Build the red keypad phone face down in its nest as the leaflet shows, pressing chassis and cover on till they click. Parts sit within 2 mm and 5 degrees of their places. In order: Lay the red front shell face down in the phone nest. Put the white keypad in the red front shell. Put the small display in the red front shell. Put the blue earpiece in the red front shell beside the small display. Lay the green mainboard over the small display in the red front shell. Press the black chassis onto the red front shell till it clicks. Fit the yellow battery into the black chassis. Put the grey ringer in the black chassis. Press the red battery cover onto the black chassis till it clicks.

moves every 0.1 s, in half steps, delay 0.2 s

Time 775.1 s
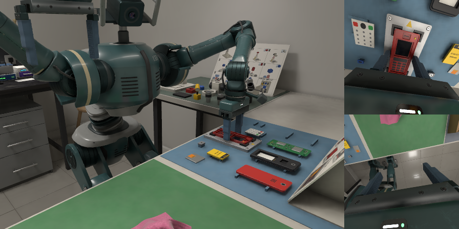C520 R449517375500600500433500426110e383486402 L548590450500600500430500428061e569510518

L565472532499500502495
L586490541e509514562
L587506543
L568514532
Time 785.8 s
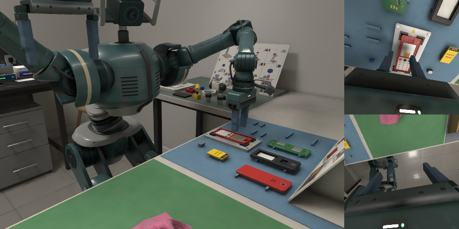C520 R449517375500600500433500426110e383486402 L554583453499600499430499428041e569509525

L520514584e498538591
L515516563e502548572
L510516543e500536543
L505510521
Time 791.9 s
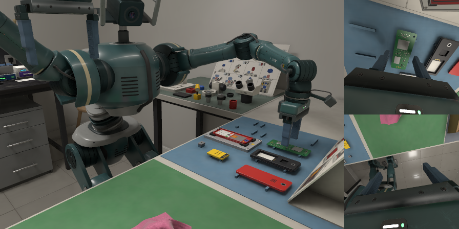C520 R449517375500600500433500426110e383486402 L589587431499600499430499429063e570521504

L498524499
L498522499
L500514500501500498500
hold
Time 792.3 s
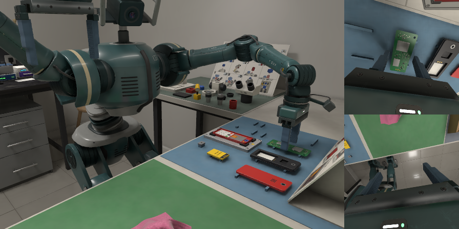C520 R449517375500600500433500426110e383486402 L588590431499600499430499429063e570522504

hold
L500500500500500500486
hold
hold
hold
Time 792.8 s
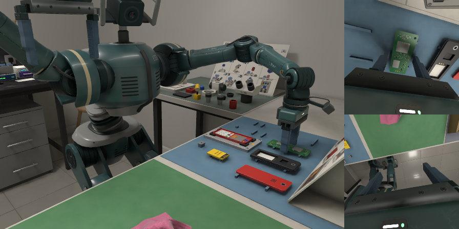C520 R449517375500600500433500426110e383486402 L588592431500600499430499429063e570523503

hold
hold
L500482500
L494464501
L471458514
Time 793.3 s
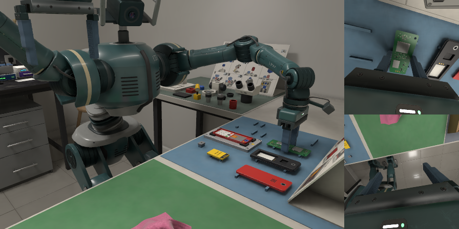C520 R449517375500600500433500426110e383486402 L588592431500600499430499429050e570523503

L442462528
L424476537e501464549
L414490541500498500500e500468546
L409500544e501478542
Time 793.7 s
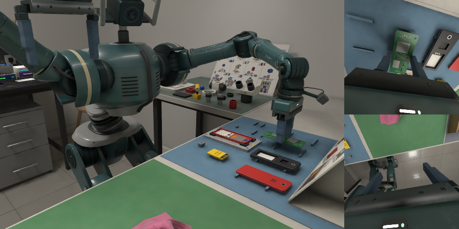C520 R449517375500600500433500426110e383486402 L582584434500600499430499429050e570518508

L409502544e501484537
L412508544e500486529
L417512540499500502500e498488521
L435518531e499496512
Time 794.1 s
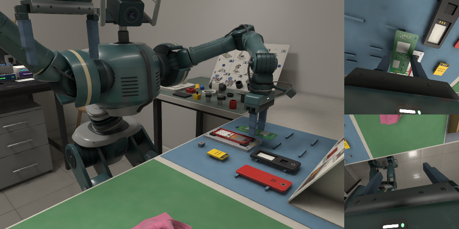C520 R449517375500600500433500426110e383486402 L563583443500600499431500428050e570513517

L459518521e499500502
L482512509
L493504503
hold
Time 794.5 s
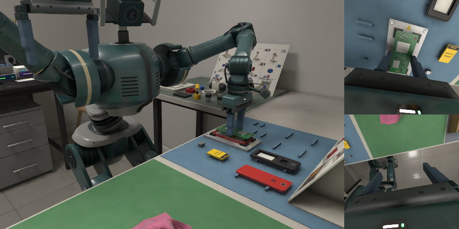C520 R449517375500600500433500426110e383486402 L549586449500600499431499428050e570511520

hold
L500506500502500501500
L500510500
L500508500
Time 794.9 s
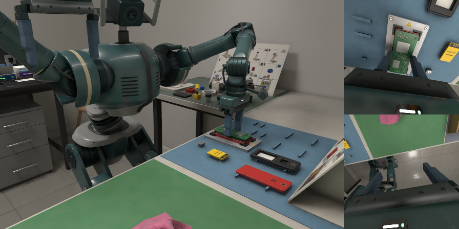C520 R449517375500600500433500426110e383486402 L548587450500600499431499428050e570511520

L500502500500502500506
L500500500
L500500500500500500500
hold
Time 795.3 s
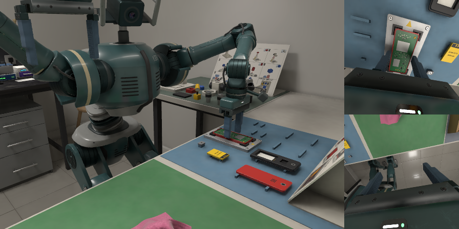C520 R449517375500600500433500426110e383486402 L548588450499600499430499429056e570512519

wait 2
L501484498
L504470491500500500512
L518470464
L533480438
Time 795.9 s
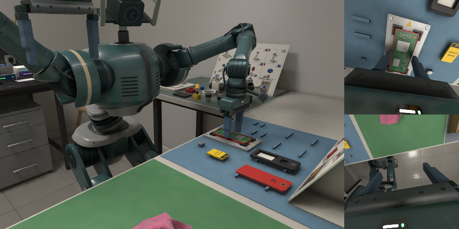C520 R449517375500600500433500426110e383486402 L549587450499600500430499428056e570512519

L541492419
L543498416e485508429
L544500414
L544500414
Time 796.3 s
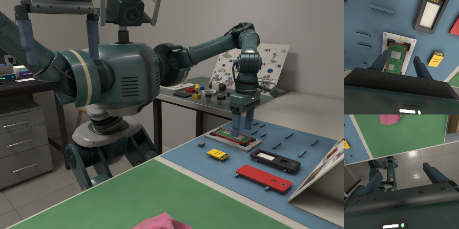C520 R449517375500600500433500426110e383486402 L555582438499600500430499428068e569512511

L543504416
L540506421
L531508437
L522508457
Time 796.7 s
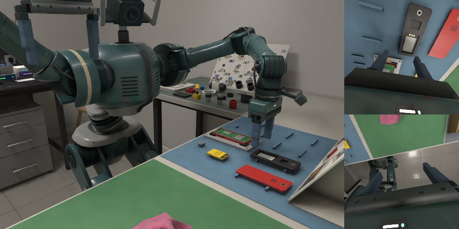C520 R449517375500600500433499426110e383486402 L564583420499600500430499428068e565516495

L512506479
hold
hold
hold
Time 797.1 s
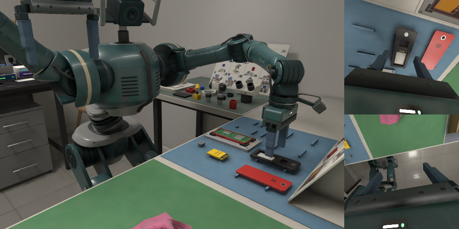C520 R449517375500600500433500426110e383486402 L569584410499600499430499428068e561521485

L501512498
L502524497
L502532497
L501528498
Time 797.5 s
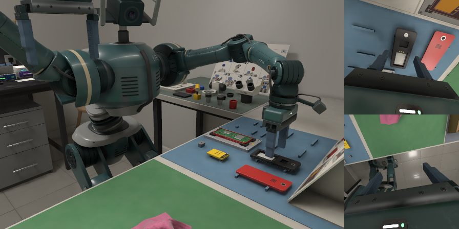C520 R449517375500600500433500426110e383486402 L569585410499600499430499428068e561521485

L500518500
hold
hold
L500500500498500499477
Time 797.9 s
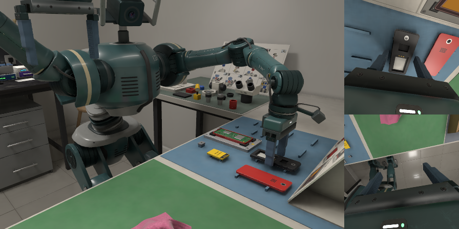C520 R449517375500600500433500426110e383486402 L570590410499600499430499428068e561524484

hold
hold
hold
hold
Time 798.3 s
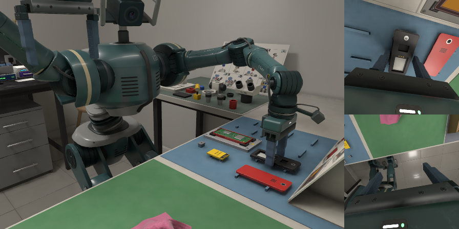C520 R449517375500600500433500426110e383486402 L570591410500600498430499428058e562524485

hold
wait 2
L499482502
L497466508
L483462532e509460533
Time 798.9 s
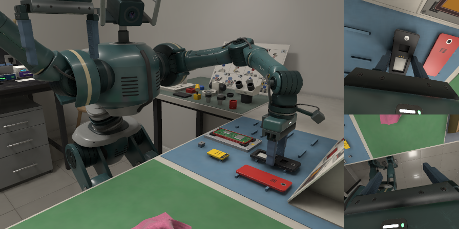C520 R449517375500600500433500426110e383486402 L570590410500600499430499428055e562524485

L468470561e521456558
L459482581e527460574
L456494586
L455500588
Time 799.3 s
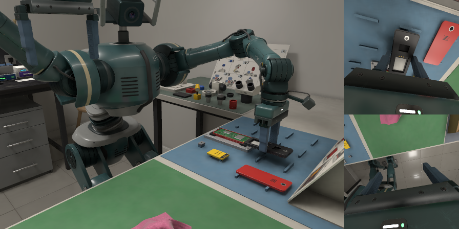C520 R449517375500600500433500426110e383486402 L565583419500600498430499428055e564517492

L454502589
L455506588
L458510583
L468514565e506494548
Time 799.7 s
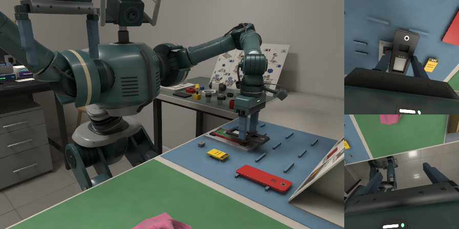C520 R449517375500600500433500426110e383486402 L555583437500600498430499428055e568512509

L478516543
L490510522
hold
hold
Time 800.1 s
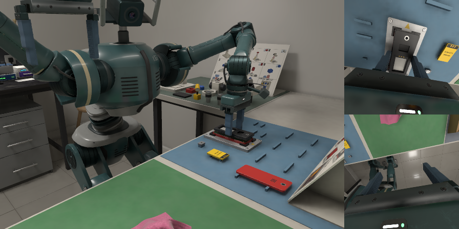C520 R449517375500600500433500426110e383486402 L549586449500600499430499428055e570511519

hold
L498504499
L500508500
L500508500
L500508500
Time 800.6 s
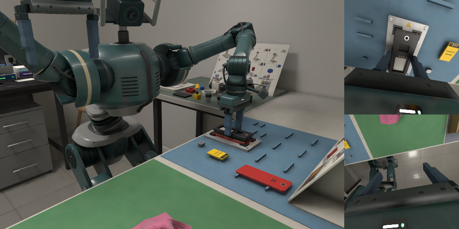C520 R449517375500600500433500426110e383486402 L549586450500600499430499428055e570511520

L500510500
L500512500
L500514500
L500520500
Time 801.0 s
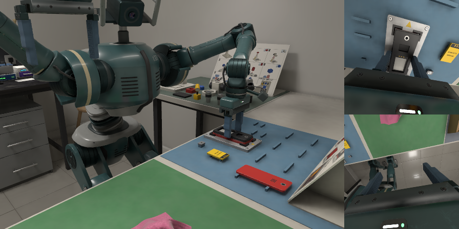C520 R449517375500600500433500426110e383486402 L549588450499600499430499428055e570512519

L500526500
L502530501
hold
hold
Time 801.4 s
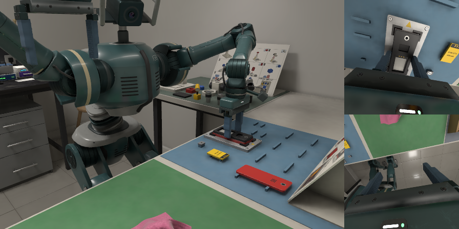C520 R449517375500600500433500426110e383486402 L549588450500600498430499428055e570512519

hold
L500514500
L500502500502500501510
L501500498502500501506
L501500498500500500500
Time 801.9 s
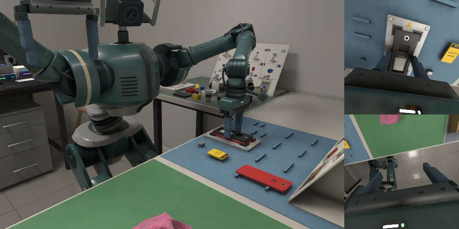C520 R449517375500600500433500426110e383486402 L549588450500600499430499428055e570512519

L500498500
hold
hold
hold
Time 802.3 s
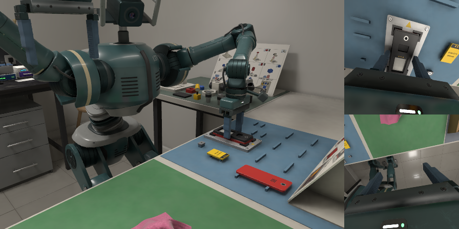C520 R449517375500600500433500426110e383486402 L549588449500600499430499428061e570512519

L499484497
L494468491
L479468464e485478465
L461482437500500500487e479480432
L450492420e473490412
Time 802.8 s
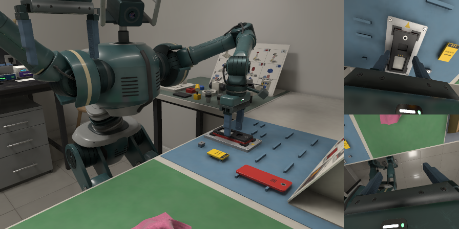C520 R449517375500600500433500426110e383486402 L548585449500600498430499428061e570511519

L450498417e470498409
L450506417e466504411
L454510422500498500500e464510418
L464514439e471512436
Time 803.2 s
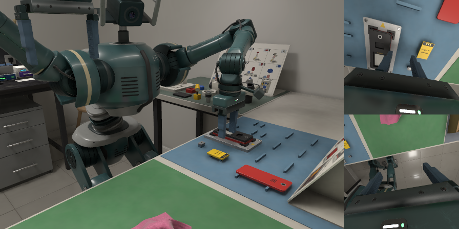C520 R449517375500600500433499426110e383486402 L539582433500600499430499428048e565508502

L477514460
L489510480
hold
hold
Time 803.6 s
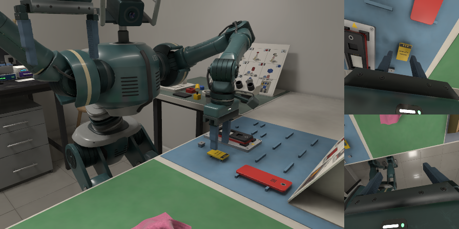C520 R449517375500600500433500426110e383486402 L532585420500600500431500428048e559510488

hold
hold
L500510500
L500522500
L499528502
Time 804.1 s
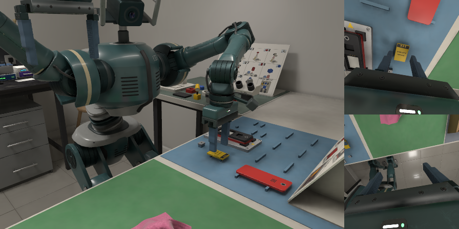C520 R449517375500600500433500426110e383486402 L531585419500600499431499428048e558511488

L500526500
hold
L500506500
hold
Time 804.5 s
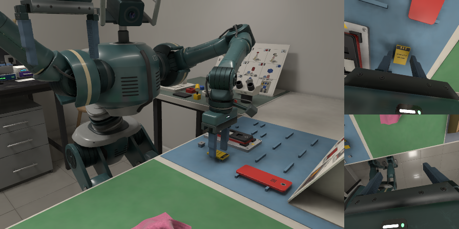C520 R449517375500600500433500426110e383486402 L531590419500600499431499428048e559513487

L500500500500502500485
hold
hold
hold
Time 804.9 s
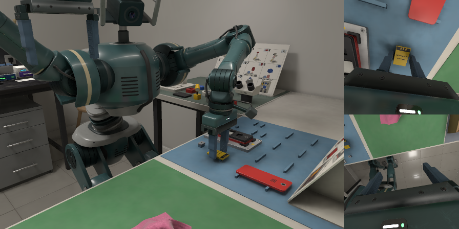C520 R449517375500600500433500426110e383486402 L531591419500600499430499428040e559514486

hold
L500500500500498500497
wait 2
L501482503
L503464509
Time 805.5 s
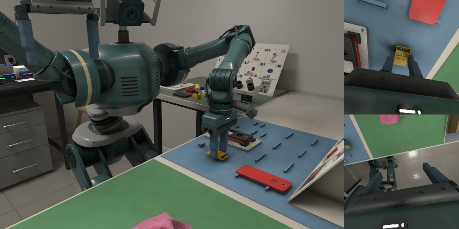C520 R449517375500600500433500426110e383486402 L531591419500600499431499428035e559514486

L514458536
L527468567e526474569
L537482588e533480586
L539494595e535490594
